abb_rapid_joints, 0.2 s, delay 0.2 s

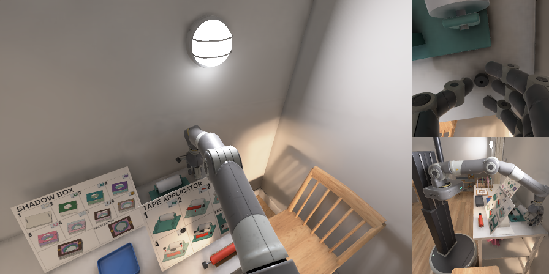R joints -15 77 2 44 -21 69 -18, 776 202 43, 0 0 -100, 97 26 0, 27, tips 0 -23 175, 30 15 175, 0 28 179, -30 15 175. Torso joints 857. Base. Camera 26 156 937, 77 -1 -64, -1 -100 0
MoveAbsJ [-14.9,77.5,2.0,43.6,-21.0,69.1,-17.6], vmax, fine, tool0;
g_MoveTo 27.1;
Set_thumb [0.0,-22.8,175.2];
Set_index [30.3,15.3,175.4];
Set_middle [0.0,27.5,179.3];
Set_ring [-30.3,15.4,175.4];
Set_torso [857.3];
Set_base [0.0,0.0,0.0];

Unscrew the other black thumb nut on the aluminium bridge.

MoveAbsJ [-20.8,66.1,-6.4,55.3,-11.9,69.2,15.4], vmax, fine, tool0;
g_MoveTo 36.6;
Set_thumb [0.0,-30.5,175.2];
Set_index [30.3,27.3,177.4];
Set_middle [0.0,29.5,178.3];
Set_ring [-30.3,27.4,177.4];
Set_base [0.1,0.0,0.0];
